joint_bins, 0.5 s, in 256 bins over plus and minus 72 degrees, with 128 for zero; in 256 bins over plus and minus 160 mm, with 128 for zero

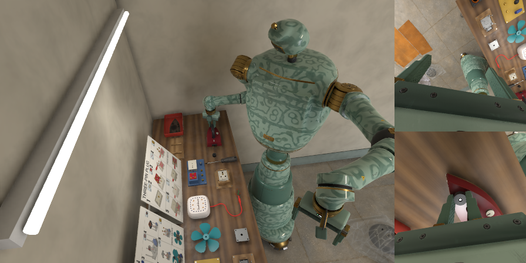R joints -34 -2 53 112 59 -107 -34, 34 -479 906, -2 0 -100, -32 95 0, 22. L joints 105 43 -95 62 139 -122 62, 548 364 1314, 0 0 -100, 0 -100 0, 110. Torso joints 537. Base. Camera 969 378 2037, -50 -54 -68, -66 74 -11

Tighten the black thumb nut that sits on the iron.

128 128 128 128 129 128 130 87 128 128 128 128 128 128 128 255 128 128 128 128
